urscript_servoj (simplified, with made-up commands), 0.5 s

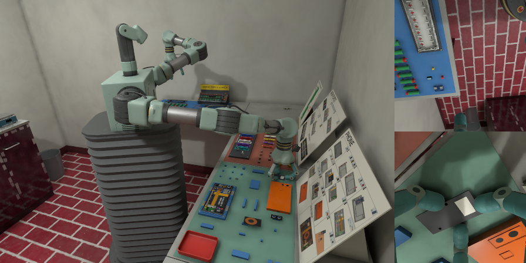R joints 85 18 -111 47 -102 83 -85, 646 -211 803, 0 0 -100, -3 -100 0, 36, tips 0 -27 133, 21 13 132, -23 14 132. L joints 109 24 63 108 21 128 86, 164 589 1122, 0 0 -100, 0 -100 0, 142, tips 0 82 147, 71 -41 147, -71 -41 147. Torso joints 347. Base. Camera 281 -1075 1450, 1 91 -42, 100 -4 -6
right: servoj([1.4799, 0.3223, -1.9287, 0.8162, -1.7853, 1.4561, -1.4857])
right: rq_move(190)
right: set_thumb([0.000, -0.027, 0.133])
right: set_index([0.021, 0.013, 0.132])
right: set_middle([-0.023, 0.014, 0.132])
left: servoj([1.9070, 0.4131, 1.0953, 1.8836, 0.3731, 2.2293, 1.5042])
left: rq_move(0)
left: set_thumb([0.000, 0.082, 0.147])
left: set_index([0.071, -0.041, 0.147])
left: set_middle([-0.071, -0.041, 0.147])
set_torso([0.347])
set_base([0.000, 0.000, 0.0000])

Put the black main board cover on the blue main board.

right: servoj([1.4899, 0.3239, -1.9299, 0.8203, -1.7842, 1.4650, -1.4883])
right: rq_move(216)
right: set_thumb([0.000, -0.024, 0.131])
right: set_index([0.019, 0.012, 0.131])
right: set_middle([-0.020, 0.011, 0.131])
set_base([0.000, 0.000, 0.0003])
